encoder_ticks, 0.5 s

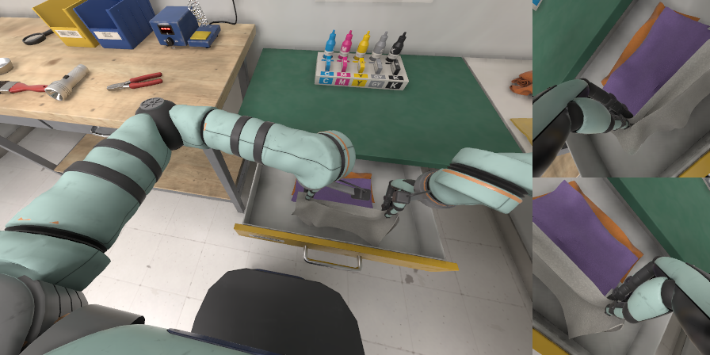R joints 120 84 -120 141 -129 67 -112, 382 -229 828, -38 1 -93, 93 -2 -38, 0, tips 13 31 105, 18 41 105, 2 38 105. L joints 91 27 -72 114 106 -119 140, 387 -45 827, -37 3 -93, -93 6 37, 0, tips 10 -46 102, 19 -51 107, 4 -64 104. Torso joints 151. Base. Head 10 46. Camera 199 13 1244, 48 12 -87, 17 -98 -5
3416,3007,681,3651,575,2814,772,0,13,31,105,18,41,105,2,38,105,3088,2355,1232,3349,3248,695,3641,0,10,-46,102,19,-51,107,4,-64,104,151,0,0,2048,2162,2571

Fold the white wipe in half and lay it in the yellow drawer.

3410,3005,680,3652,568,2811,777,1,16,60,91,15,22,95,5,30,100,3083,2354,1229,3350,3243,697,3641,0,16,-68,90,16,-29,97,4,-64,104,151,0,0,2048,2162,2571
